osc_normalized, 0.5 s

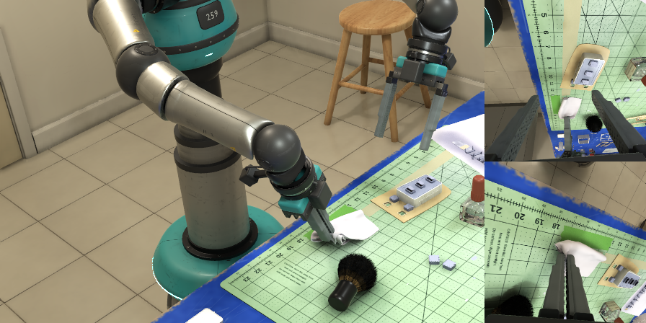R 540 -188 790, 0 41 -91, -25 88 39, 2. L 526 40 858, 5 -50 -86, 100 10 0, 80. Camera 1227 -923 1571, -65 54 -53, 69 72 -10

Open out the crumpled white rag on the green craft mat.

[0.001, -0.033, -0.040, 0.007, 0.000, -0.003, 0.95, 0.000, 0.000, 0.000, 0.000, 0.000, 0.000, -1.00]
